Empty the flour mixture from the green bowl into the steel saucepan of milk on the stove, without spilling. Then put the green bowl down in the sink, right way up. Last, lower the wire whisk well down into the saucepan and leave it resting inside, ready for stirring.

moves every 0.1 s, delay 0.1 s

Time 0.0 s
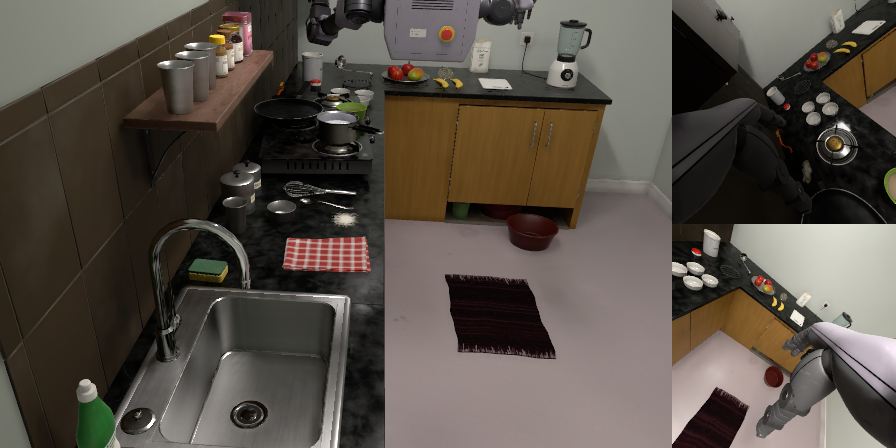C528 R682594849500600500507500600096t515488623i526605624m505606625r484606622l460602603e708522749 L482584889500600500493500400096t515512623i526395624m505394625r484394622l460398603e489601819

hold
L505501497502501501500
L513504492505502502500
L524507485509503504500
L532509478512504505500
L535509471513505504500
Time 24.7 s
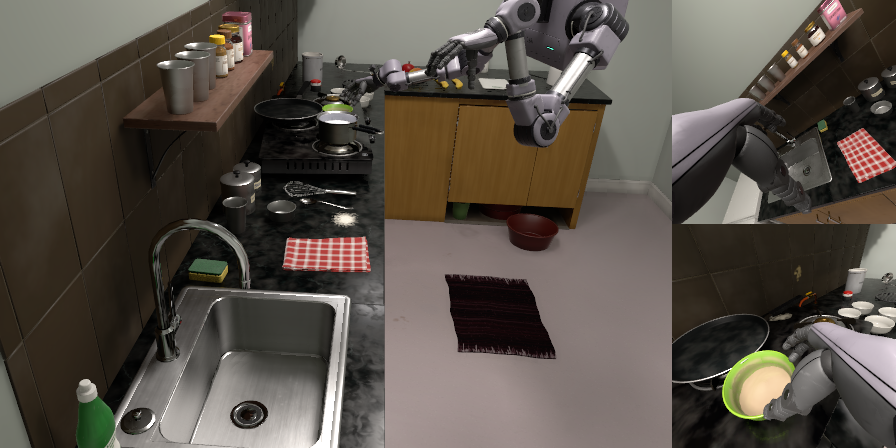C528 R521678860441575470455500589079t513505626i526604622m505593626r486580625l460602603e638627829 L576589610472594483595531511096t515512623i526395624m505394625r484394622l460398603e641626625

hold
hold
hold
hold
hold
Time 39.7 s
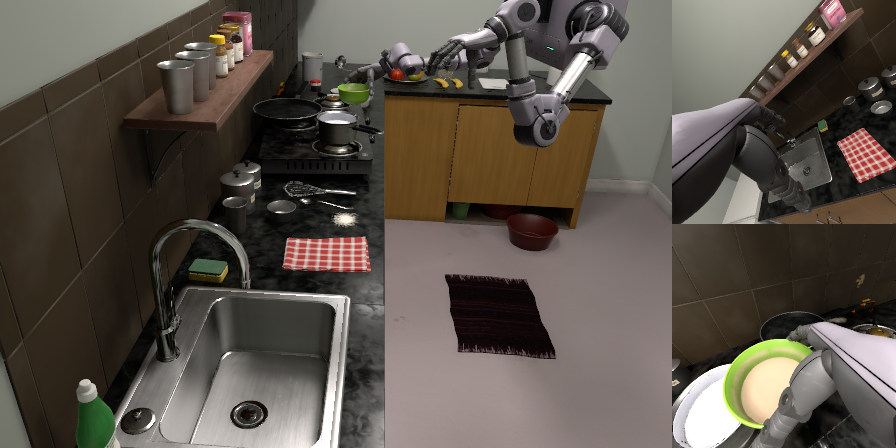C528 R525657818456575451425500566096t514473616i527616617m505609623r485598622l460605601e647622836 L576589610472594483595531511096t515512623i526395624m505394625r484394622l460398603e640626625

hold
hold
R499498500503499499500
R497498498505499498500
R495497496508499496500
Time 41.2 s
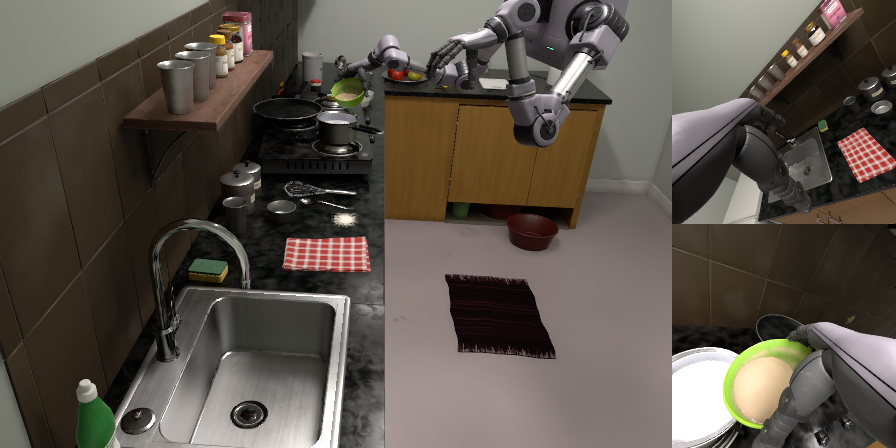C528 R519654811478597492420487558096t514473616i527616617m505609624r485598623l460605601e627637807 L576589610472594483595531511096t515512623i526395624m505394625r484394622l460398603e640626625

R495497494511499495500
R496498494510499495500
R497500494510499495500
R497500495509499496500
R498500497506499498500
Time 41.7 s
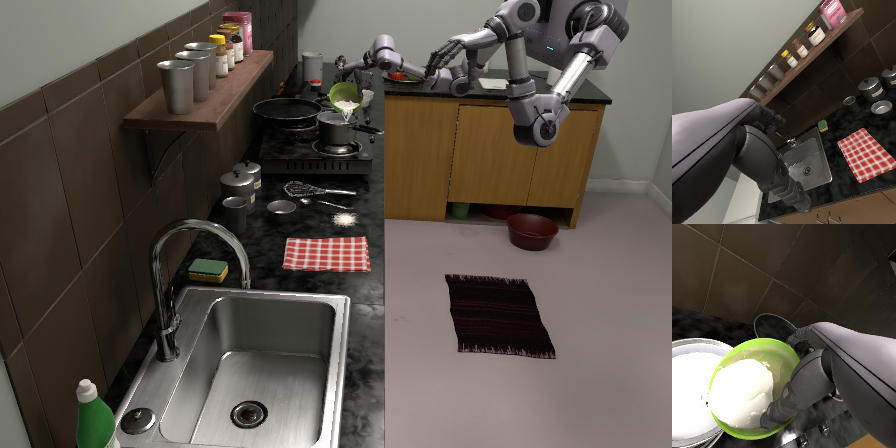C528 R517653808486599510417483554091t513495625i526604622m505599625r486584623l460605601e621639794 L576589610472594483595531511096t515512623i526395624m505394625r484394622l460398603e640626625

hold
hold
hold
hold
hold
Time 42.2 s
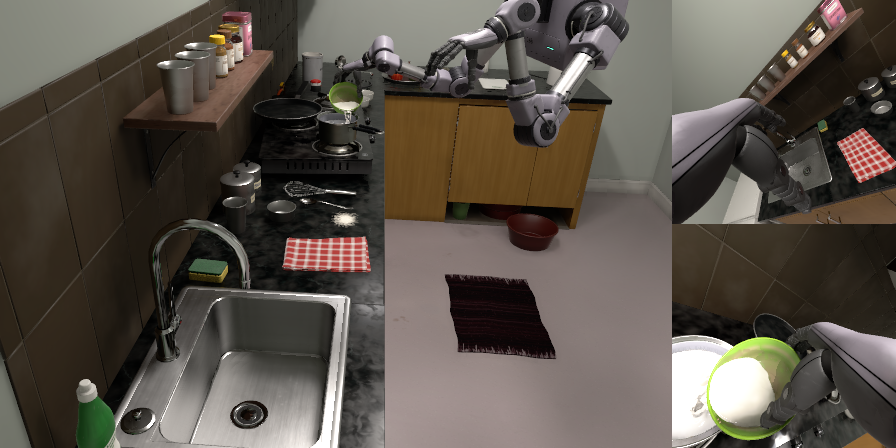C528 R517653808486598512417482553090t513496625i526603622m505599625r486584623l460605601e621639793 L576589610472594483595531511096t515512623i526395624m505394625r484394622l460398603e641626625

hold
hold
hold
hold
hold
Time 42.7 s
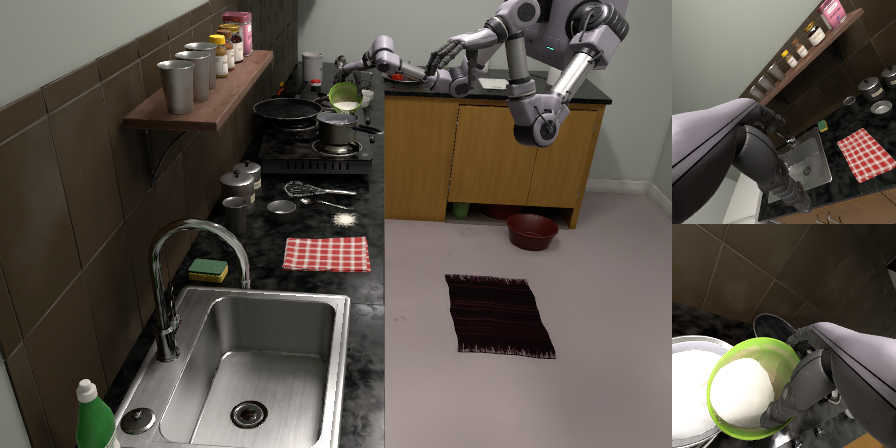C528 R517653808486598512417482553090t513496625i526603622m505599625r486584623l460605601e621639793 L576589610472594483595531511096t515512623i526395624m505394625r484394622l460398603e641626625

hold
hold
hold
hold
hold
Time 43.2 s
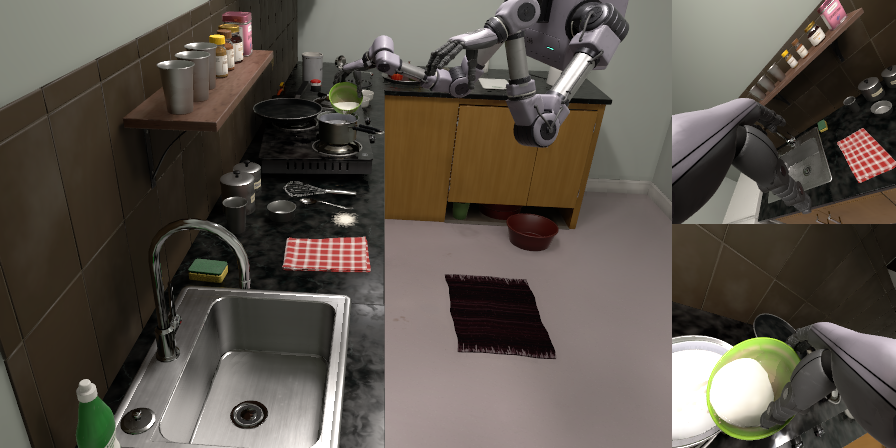C528 R517653808486598512417482553090t513496625i526603622m505599625r486584623l460605601e621639793 L576589610472594483595531511096t515512623i526395624m505394625r484394622l460398603e641626625

hold
hold
hold
hold
hold
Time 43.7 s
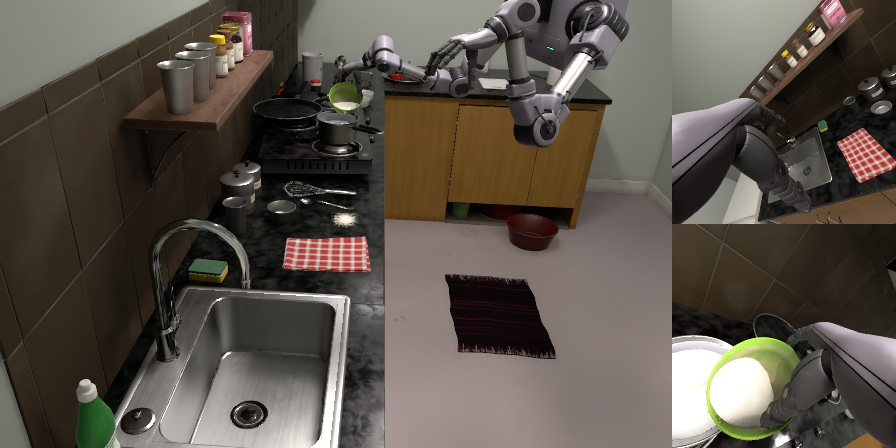C528 R517653808486598512417482553090t513496625i526603622m505599625r486584623l460605601e621639793 L576589610472594483595531511096t515512623i526395624m505394625r484394622l460398603e641626625

hold
hold
hold
hold
hold
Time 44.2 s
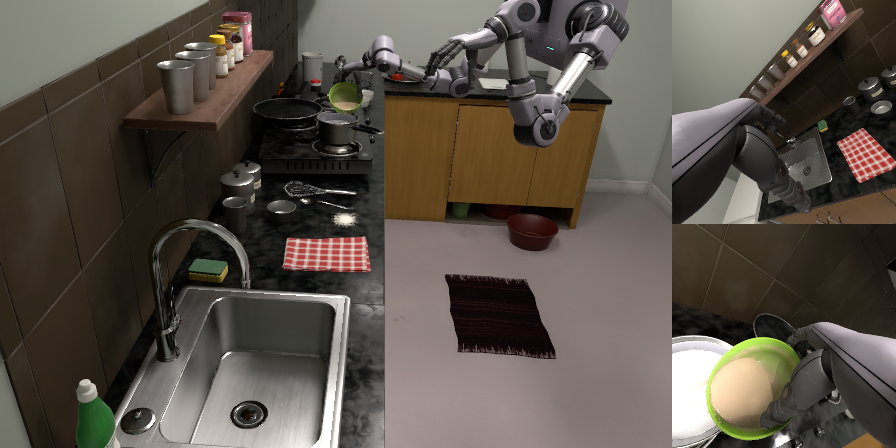C528 R517653808486598512417482553090t513496625i526603622m505599625r486584623l460605601e621639793 L576589610472594483595531511096t515512623i526395624m505394625r484394622l460398603e641626625

hold
hold
hold
hold
hold
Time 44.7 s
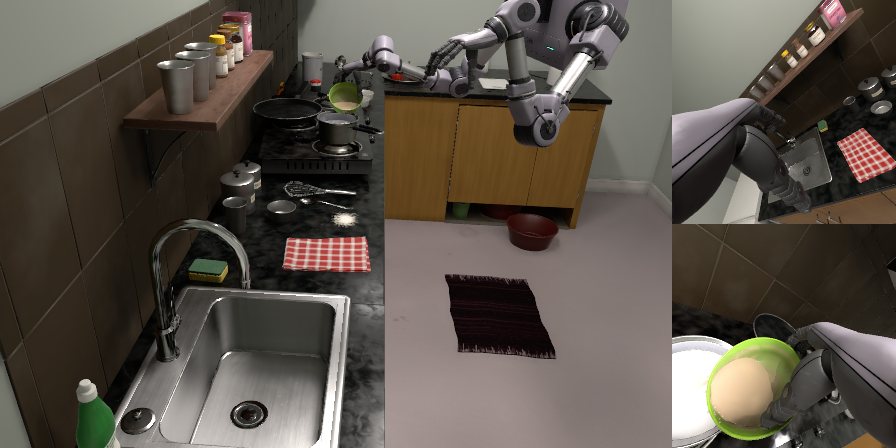C528 R517653808486598512417482553090t513496625i526603622m505599625r486584623l460605601e621639793 L576589610472594483595531511096t515512623i526395624m505394625r484394622l460398603e641626625

hold
hold
hold
hold
hold
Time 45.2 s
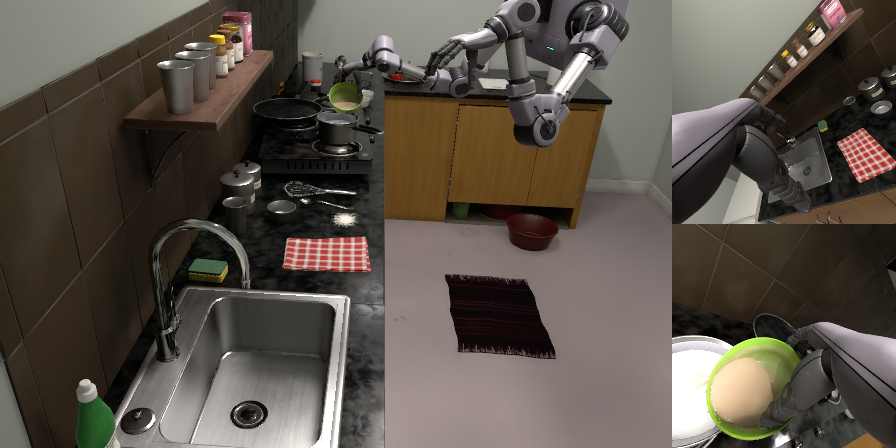C528 R517653808486598512417482553090t513496625i526603622m505599625r486584623l460605601e621639793 L576589610472594483595531511096t515512623i526395624m505394625r484394622l460398603e641626625

hold
hold
hold
hold
hold
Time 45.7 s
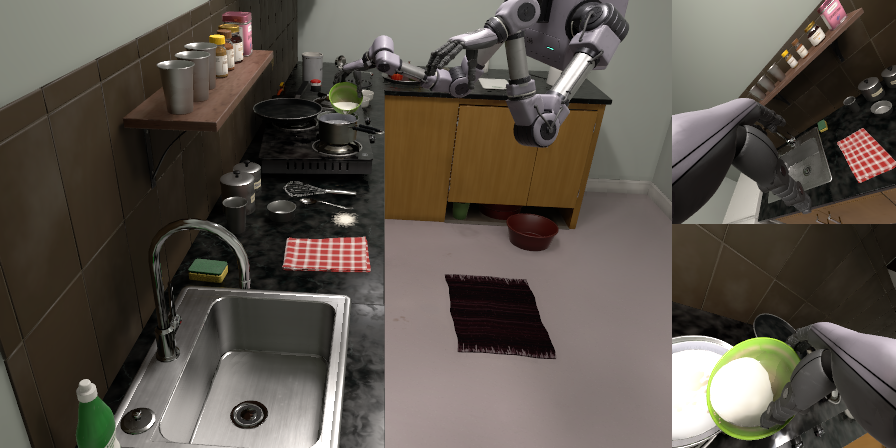C528 R517653808486598512417482553090t513496625i526603622m505599625r486584623l460605601e621639793 L576589610472594483595531511096t515512623i526395624m505394625r484394622l460398603e641626625

hold
hold
hold
hold
hold
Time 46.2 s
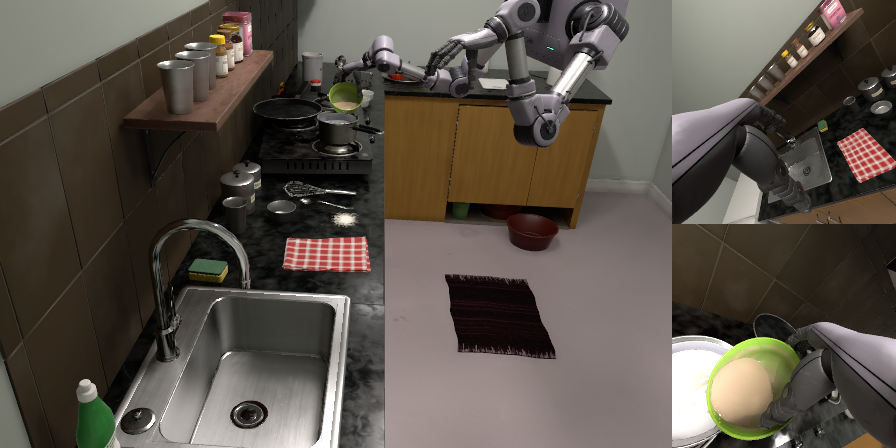C528 R517653808486598512417482553090t513496625i526603622m505599625r486584623l460605601e621639793 L576589610472594483595531511096t515512623i526395624m505394625r484394622l460398603e641626625

hold
hold
hold
hold
hold
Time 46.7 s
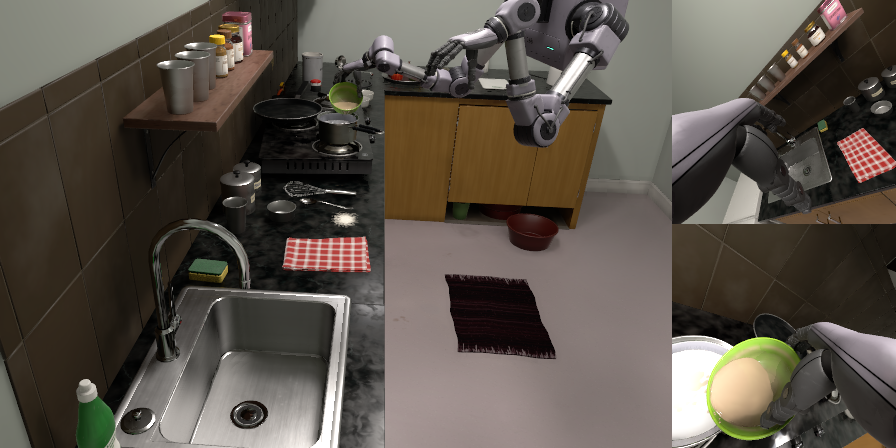C528 R517653808486598512417482553090t513496625i526603622m505599625r486584623l460605601e621639793 L576589610472594483595531511096t515512623i526395624m505394625r484394622l460398603e641626625

hold
hold
hold
hold
hold
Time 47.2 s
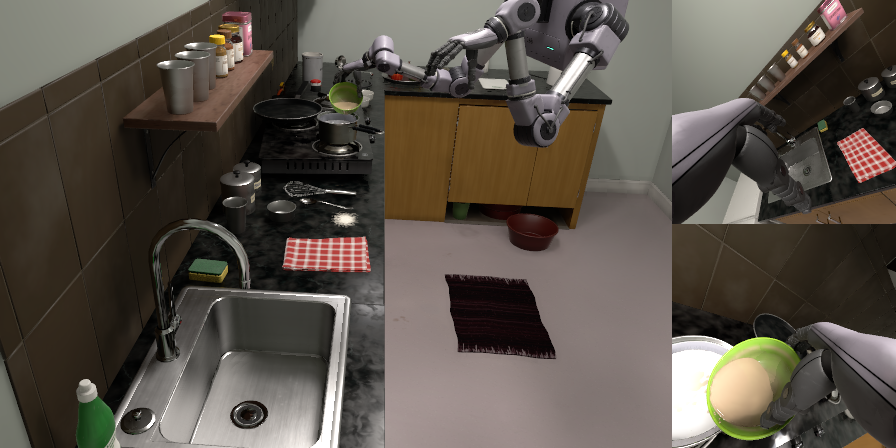C528 R517653808486598512417482553090t513496625i526603622m505599625r486584623l460605601e621639793 L576589610472594483595531511096t515512623i526395624m505394625r484394622l460398603e641626625

hold
hold
hold
hold
hold
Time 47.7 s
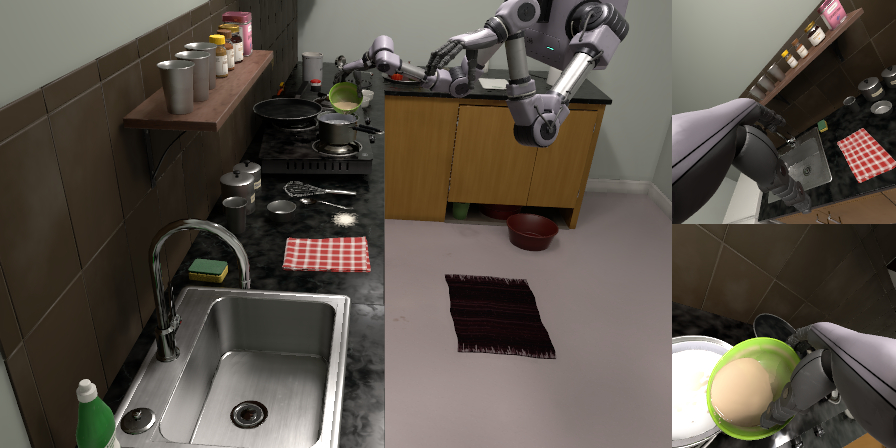C528 R517653808486598512417482553090t513496625i526603622m505599625r486584623l460605601e621639793 L576589610472594483595531511096t515512623i526395624m505394625r484394622l460398603e641626625

hold
hold
hold
hold
hold
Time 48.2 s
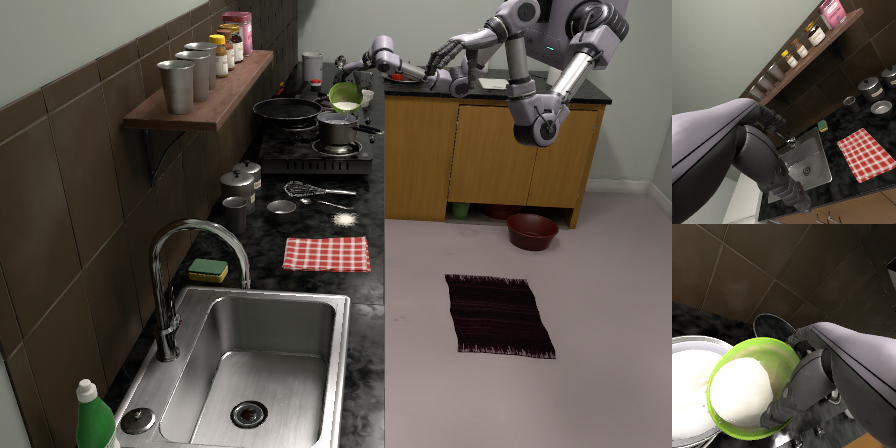C528 R517653808486598512417482553090t513496625i526603622m505599625r486584623l460605601e621639793 L576589610472594483595531511096t515512623i526395624m505394625r484394622l460398603e641626625

hold
hold
hold
hold
hold
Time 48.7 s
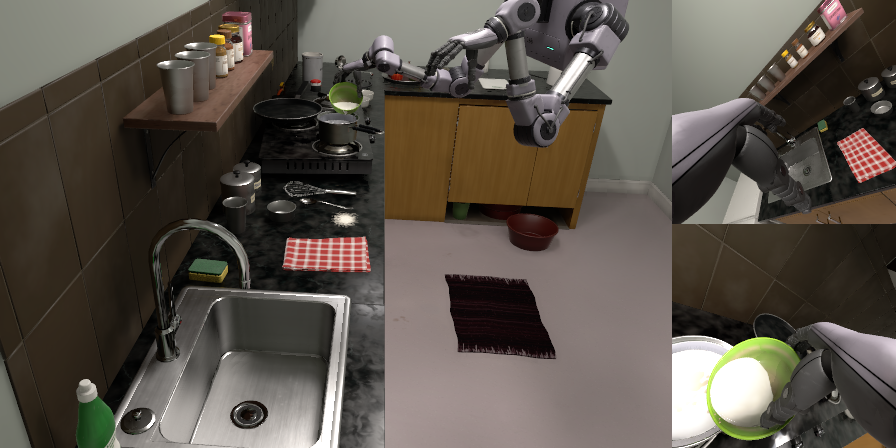C528 R517653808486598512417482553090t513496625i526603622m505599625r486584623l460605601e621639793 L576589610472594483595531511096t515512623i526395624m505394625r484394622l460398603e641626625

hold
hold
hold
hold
hold
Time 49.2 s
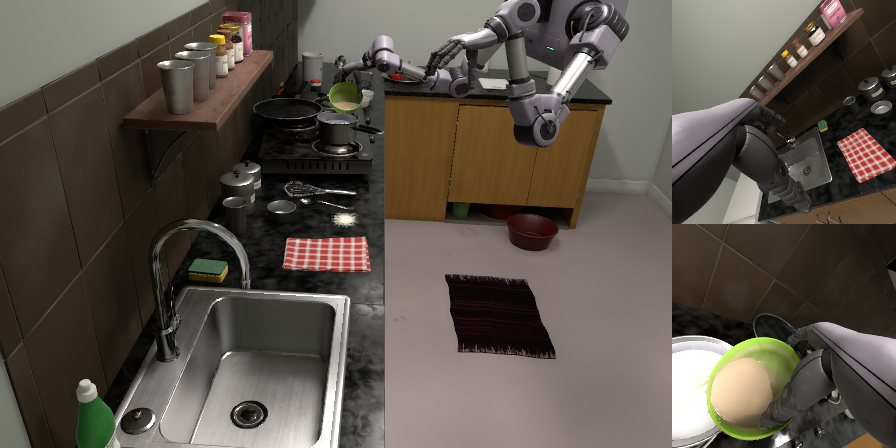C528 R517653808486598512417482553090t513496625i526603622m505599625r486584623l460605601e621639793 L576589610472594483595531511096t515512623i526395624m505394625r484394622l460398603e641626625

hold
hold
hold
hold
hold
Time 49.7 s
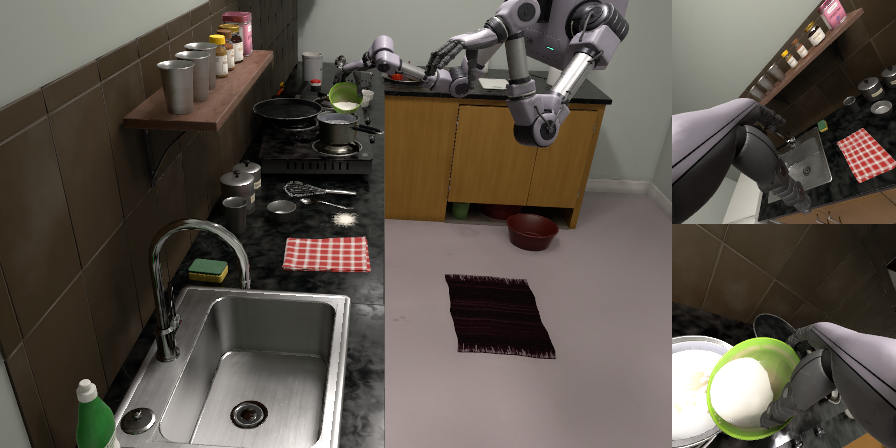C528 R517653808486598512417482553090t513496625i526603622m505599625r486584623l460605601e621639793 L576589610472594483595531511096t515512623i526395624m505394625r484394622l460398603e641626625

hold
hold
hold
hold
hold
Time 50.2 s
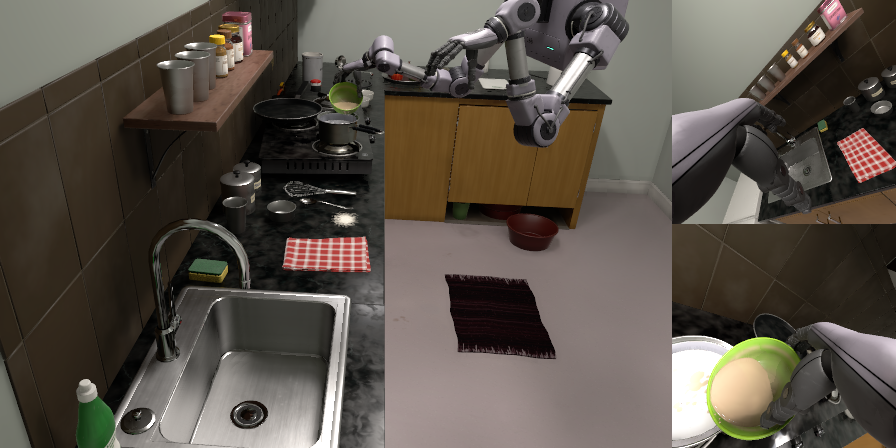C528 R517653808486598512417482553090t513496625i526603622m505599625r486584623l460605601e621639793 L576589610472594483595531511096t515512623i526395624m505394625r484394622l460398603e641626625

hold
hold
hold
hold
hold
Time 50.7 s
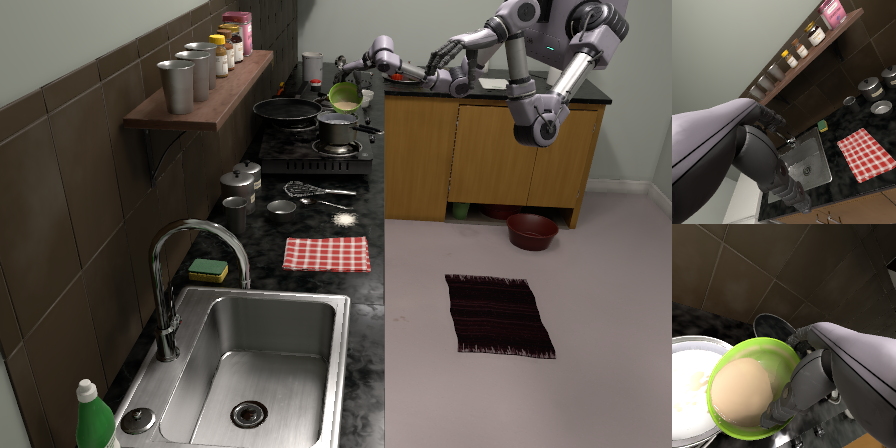C528 R517653808486598512417482553090t513496625i526603622m505599625r486584623l460605601e621639793 L576589610472594483595531511096t515512623i526395624m505394625r484394622l460398603e641626625

hold
hold
hold
hold
hold
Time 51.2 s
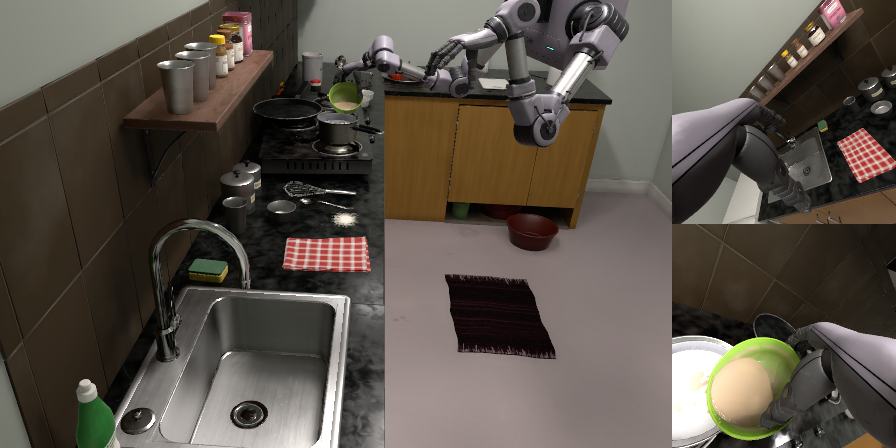C528 R517653808486598512417482553090t513496625i526603622m505599625r486584623l460605601e621639793 L576589610472594483595531511096t515512623i526395624m505394625r484394622l460398603e641626625

hold
hold
hold
hold
hold
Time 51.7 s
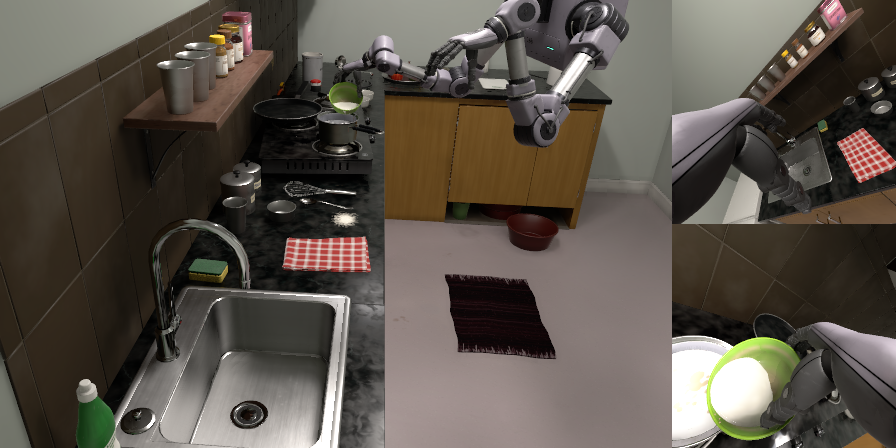C528 R517653808486598512417482553090t513496625i526603622m505599625r486584623l460605601e621639793 L576589610472594483595531511096t515512623i526395624m505394625r484394622l460398603e641626625

hold
hold
hold
hold
hold
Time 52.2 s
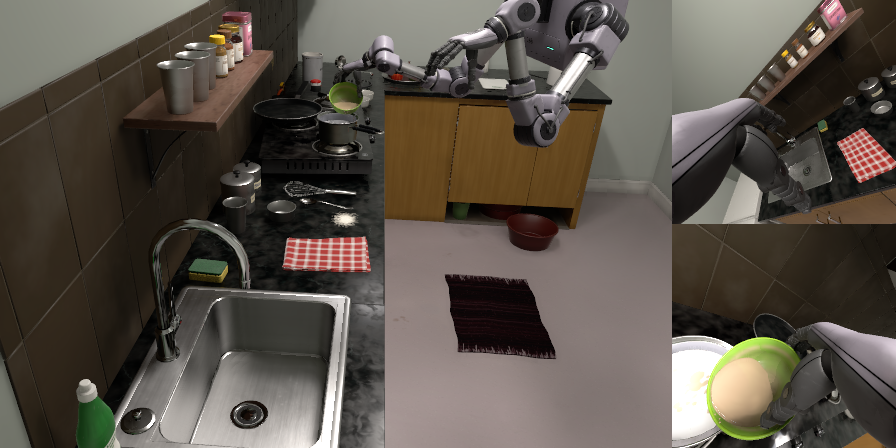C528 R517653808486598512417482553090t513496625i526603622m505599625r486584623l460605601e621639793 L576589610472594483595531511096t515512623i526395624m505394625r484394622l460398603e641626625

hold
hold
hold
hold
hold
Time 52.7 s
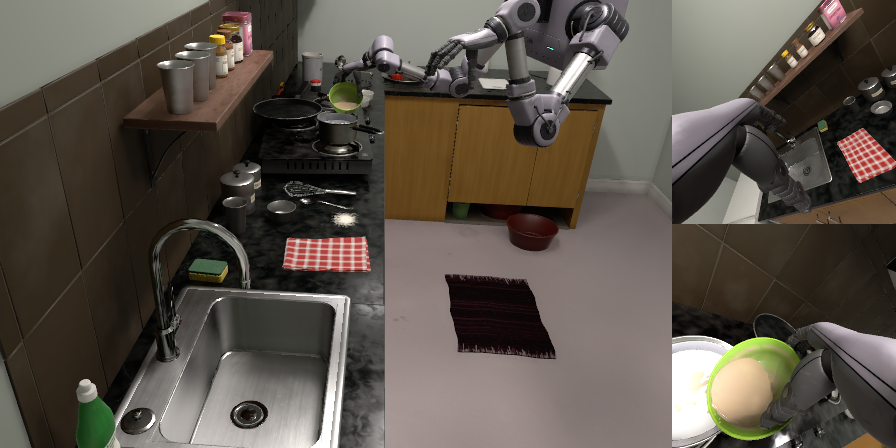C528 R517653808486598512417482553090t513496625i526603622m505599625r486584623l460605601e621639793 L576589610472594483595531511096t515512623i526395624m505394625r484394622l460398603e641626625

hold
hold
hold
hold
hold
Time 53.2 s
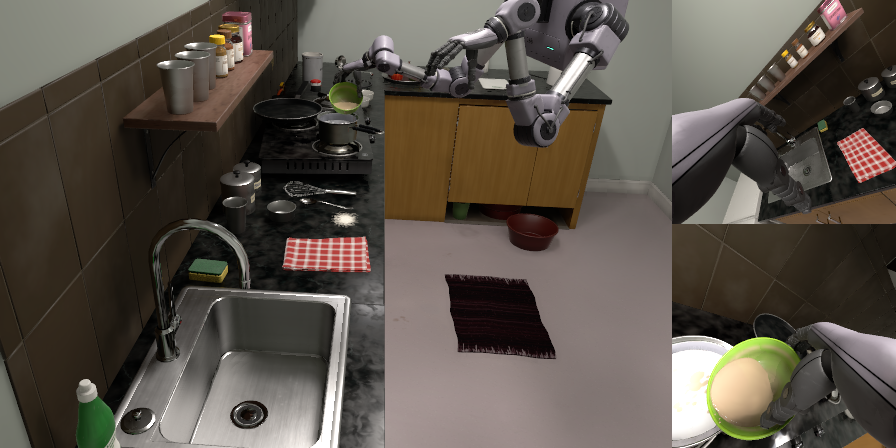C528 R517653808486598512417482553090t513496625i526603622m505599625r486584623l460605601e621639793 L576589610472594483595531511096t515512623i526395624m505394625r484394622l460398603e641626625

hold
hold
hold
hold
hold
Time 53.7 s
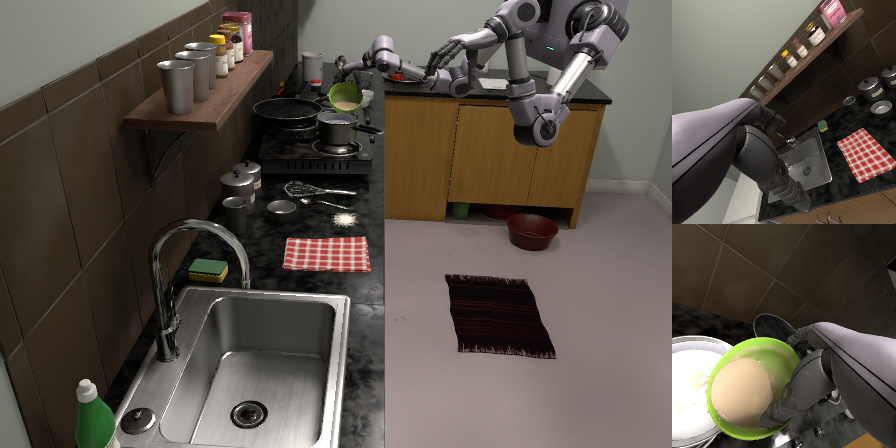C528 R517653808486598512417482553090t513496625i526603622m505599625r486584623l460605601e621639793 L576589610472594483595531511096t515512623i526395624m505394625r484394622l460398603e641626625

hold
hold
hold
hold
hold
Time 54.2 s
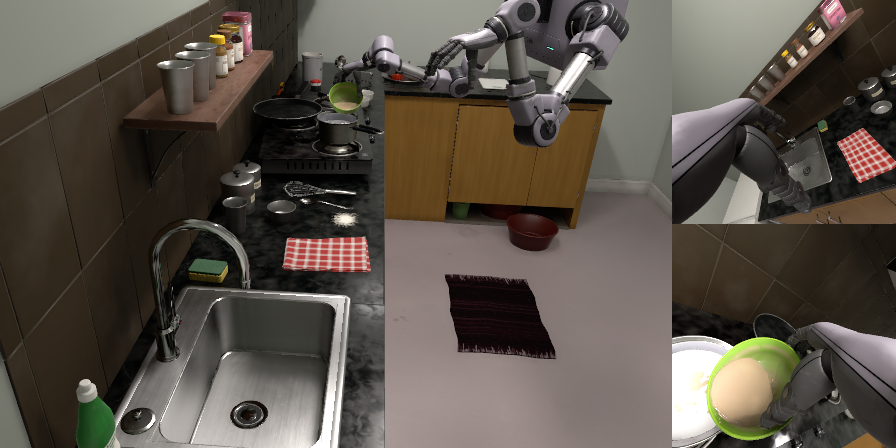C528 R517653808486598512417482553090t513496625i526603622m505599625r486584623l460605601e621639793 L576589610472594483595531511096t515512623i526395624m505394625r484394622l460398603e641626625

hold
hold
hold
hold
hold
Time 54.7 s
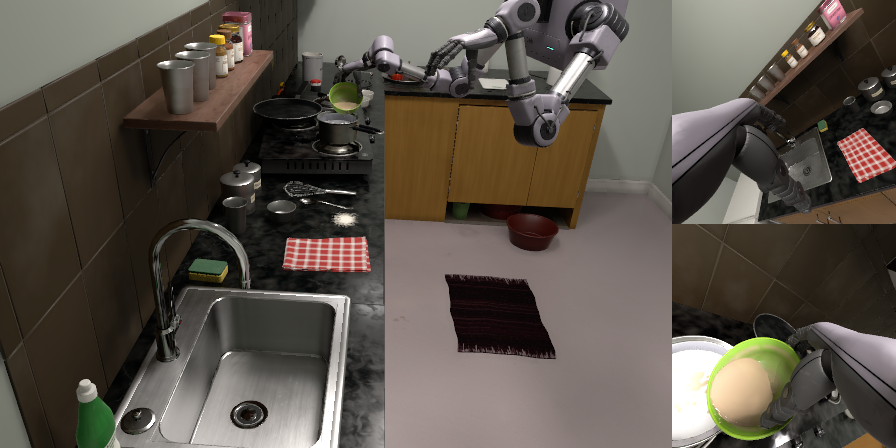C528 R517653808486598512417482553090t513496625i526603622m505599625r486584623l460605601e621639793 L576589610472594483595531511096t515512623i526395624m505394625r484394622l460398603e641626625

hold
hold
hold
hold
hold
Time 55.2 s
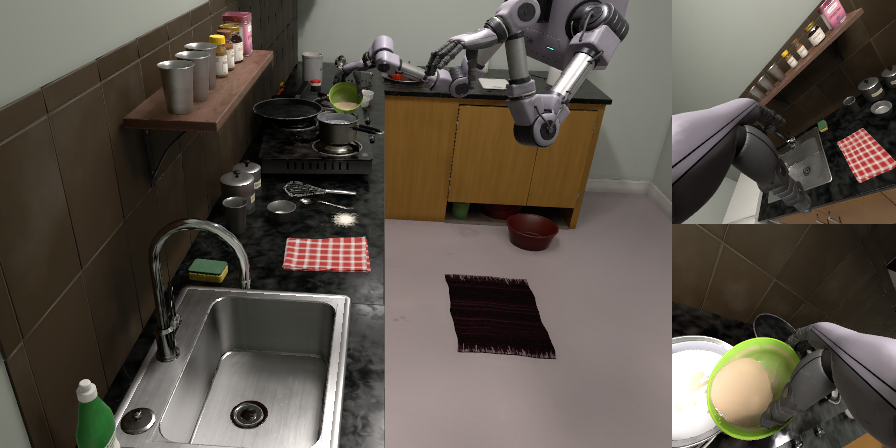C528 R517653808486598512417482553090t513496625i526603622m505599625r486584623l460605601e621639793 L576589610472594483595531511096t515512623i526395624m505394625r484394622l460398603e641626625

hold
hold
hold
hold
hold
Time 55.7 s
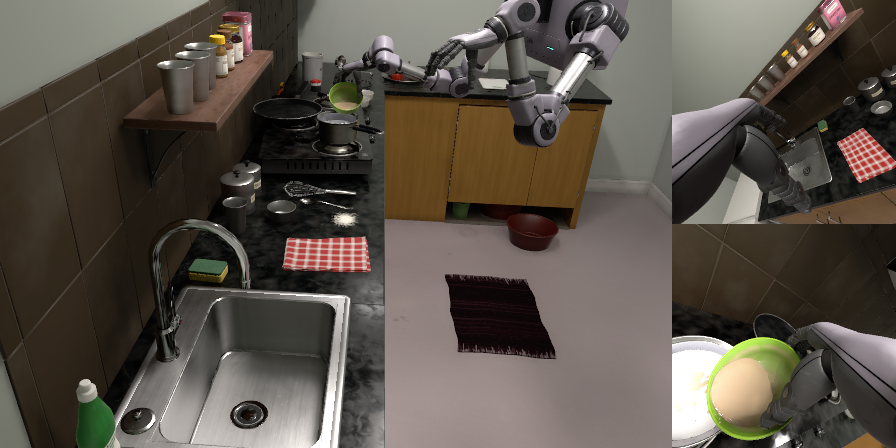C528 R517653808486598512417482553090t513496625i526603622m505599625r486584623l460605601e621639793 L576589610472594483595531511096t515512623i526395624m505394625r484394622l460398603e641626625

hold
hold
hold
hold
hold
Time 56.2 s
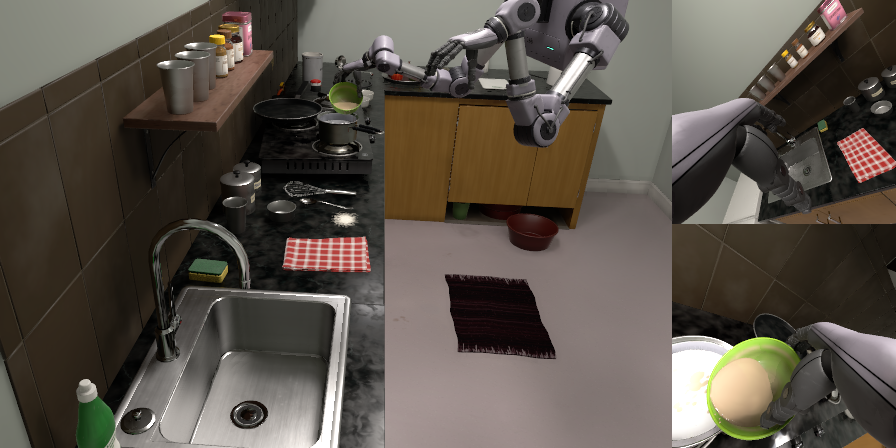C528 R517653808486598512417482553090t513496625i526603622m505599625r486584623l460605601e621639793 L576589610472594483595531511096t515512623i526395624m505394625r484394622l460398603e641626625

hold
hold
hold
hold
hold
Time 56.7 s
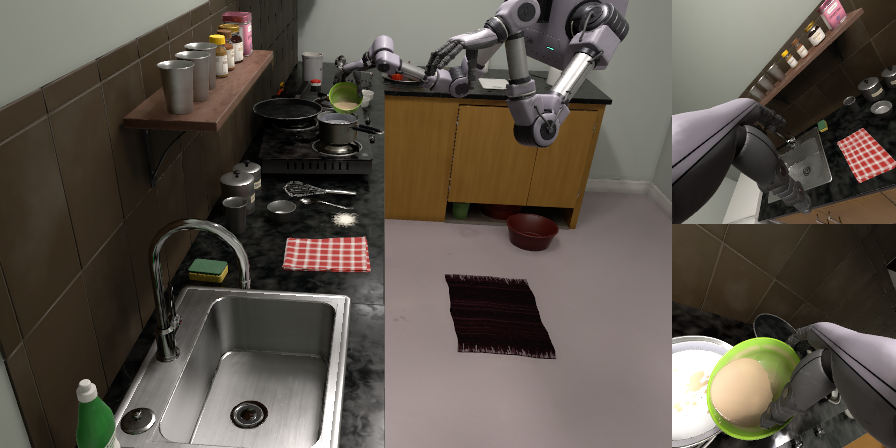C528 R517653808486598512417482553090t513496625i526603622m505599625r486584623l460605601e621639793 L576589610472594483595531511096t515512623i526395624m505394625r484394622l460398603e641626625

hold
hold
hold
hold
hold
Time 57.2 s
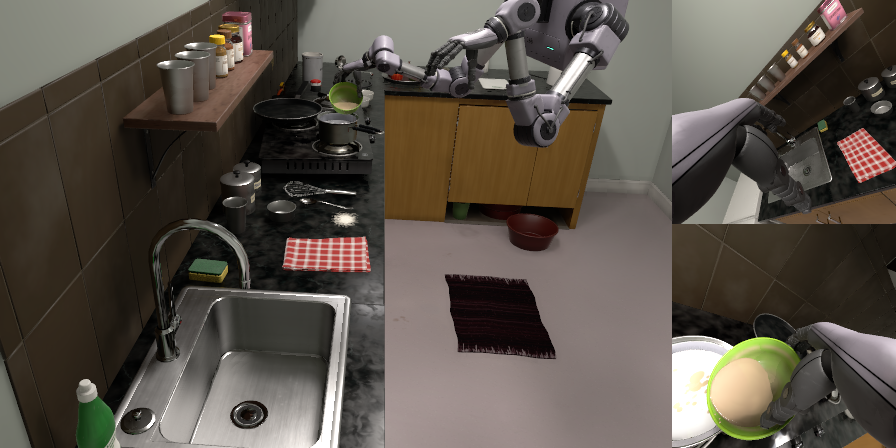C528 R517653808486598512417482553090t513496625i526603622m505599625r486584623l460605601e621639793 L576589610472594483595531511096t515512623i526395624m505394625r484394622l460398603e641626625

hold
R500500501500501501500
R501499501500501502500
R502499502500502504500
R502500503500503505500
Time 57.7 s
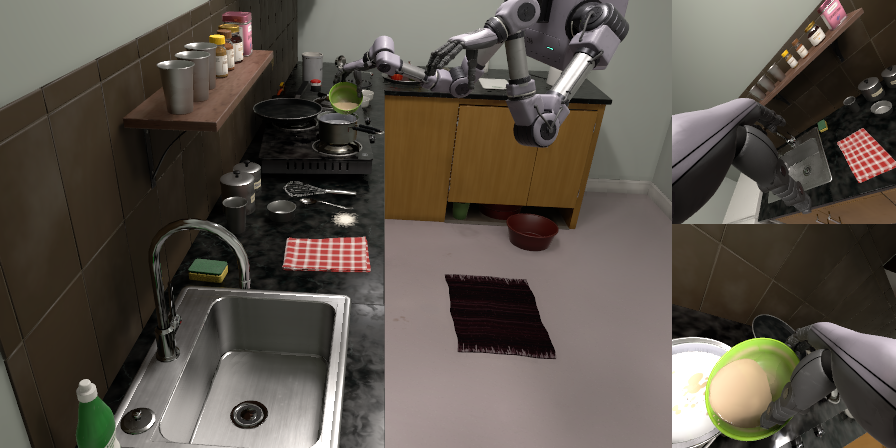C528 R517652808483598512419480555090t513496625i526603622m505599625r486584623l460605601e622639794 L576589610472594483595531511096t515512623i526395624m505394625r484394622l460398603e641626625

R502500504499503505500
R501499503499503506500
R501499503500503506500
R501499503500503506500
R501499503500504506500
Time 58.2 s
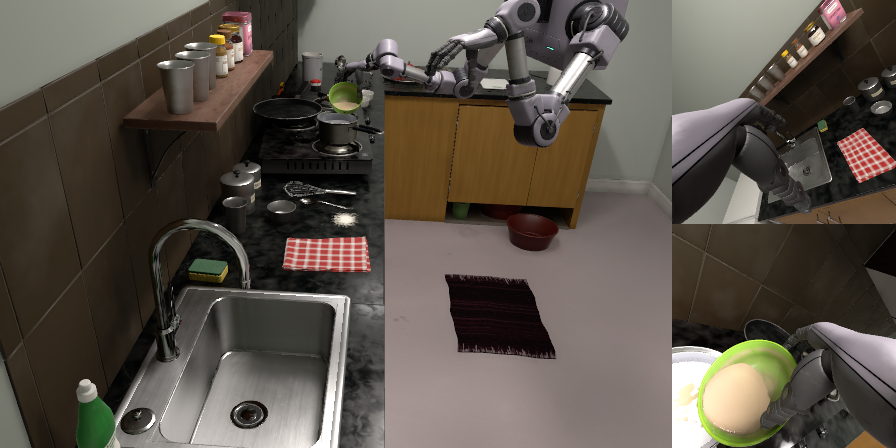C528 R518652810474596512424472559090t513496625i526603622m505599625r486584623l460605601e626641796 L576589610472594483595530511096t515512623i526395624m505394625r484394622l460398603e641626625

R502499503499504506500
R502500502499503505500
R501499503500503505500
R501499503500503506500
R501499503500503506500
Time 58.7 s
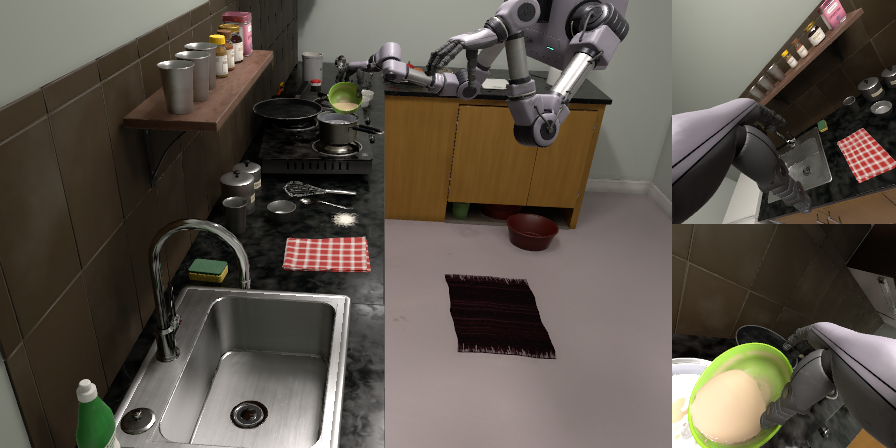C528 R518651812465593513432465564091t513495625i526603622m505599625r486584623l460605601e629642797 L576589610472594483595531511096t515512623i526395624m505394625r484394622l460398603e641626625

R501499503500503506500
R501499502499503505500
R501500501499503504500
R500500501500502503500
R500500501500501502500
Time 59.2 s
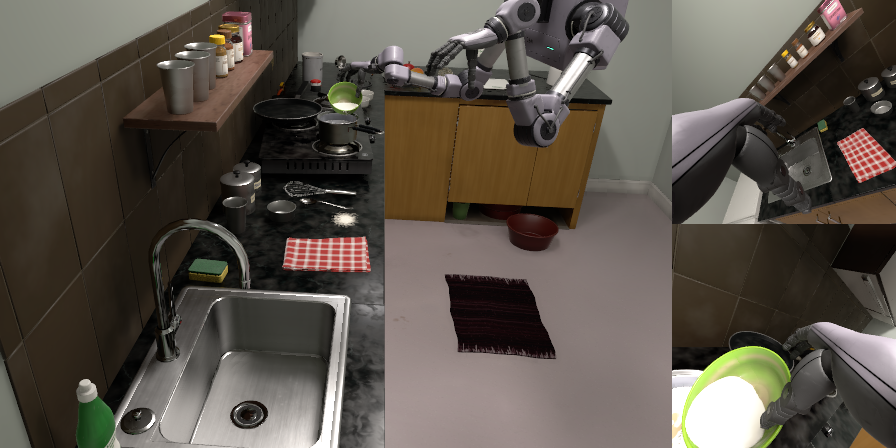C528 R518651813458590514438460568091t513495625i526603622m505599625r486584623l460605601e631643797 L576589610472594483595531511096t515512623i526395624m505394625r484394622l460398603e641626625

hold
hold
hold
hold
hold
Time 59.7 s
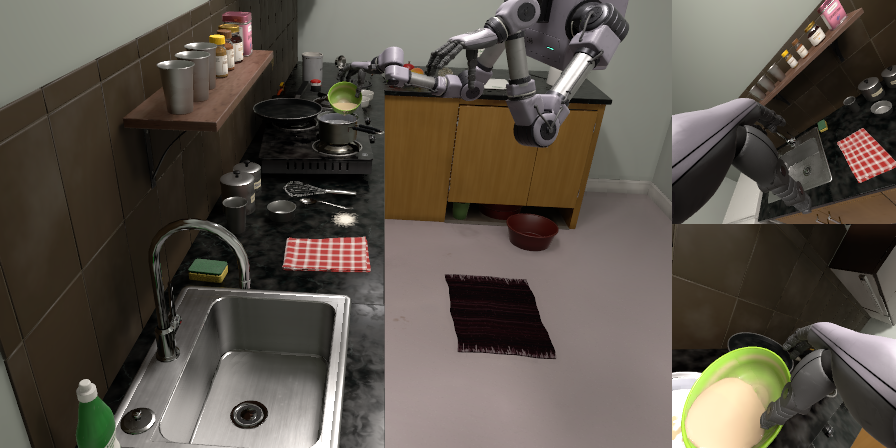C528 R518651813458589514439460568091t513495625i526603622m505599625r486584623l460605601e632643797 L576589610472594483595531511096t515512623i526395624m505394625r484394622l460398603e641626625

hold
hold
hold
hold
hold
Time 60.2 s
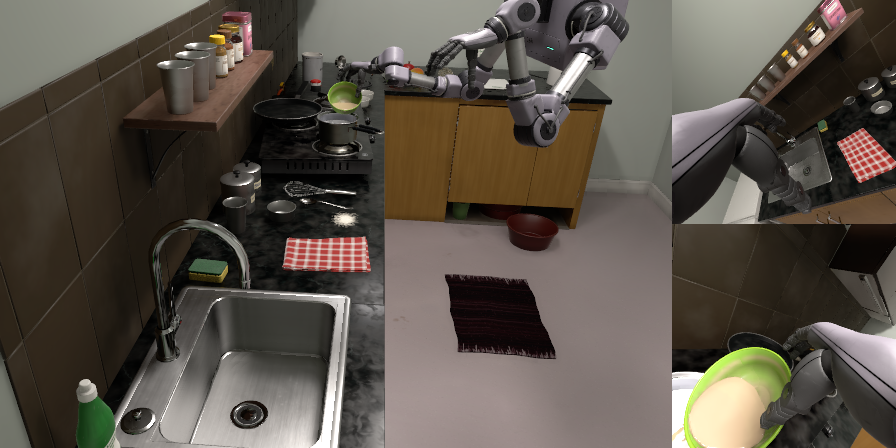C528 R518651813458589514439460568091t513495625i526603622m505599625r486584623l460605601e632643797 L576589610472594483595531511096t515512623i526395624m505394625r484394622l460398603e641626625

hold
hold
hold
hold
hold
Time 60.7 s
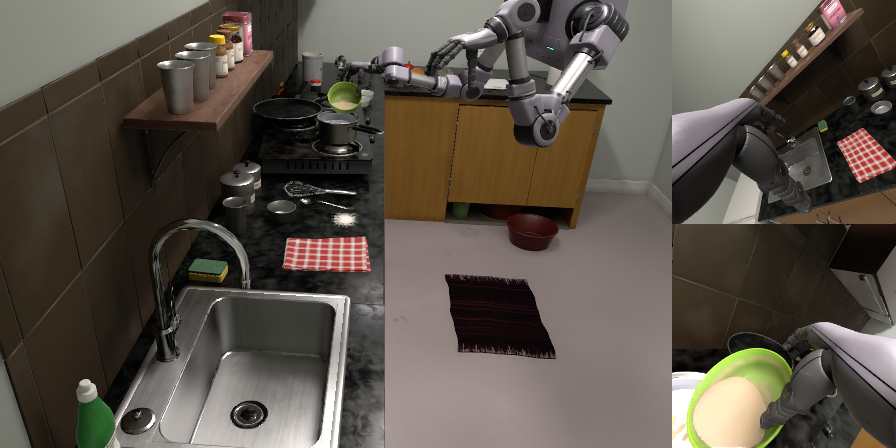C528 R518651813458589514439460568091t513495625i526603622m505599625r486584623l460605601e632643797 L576589610472594483595531511096t515512623i526395624m505394625r484394622l460398603e641626625

hold
hold
hold
hold
hold
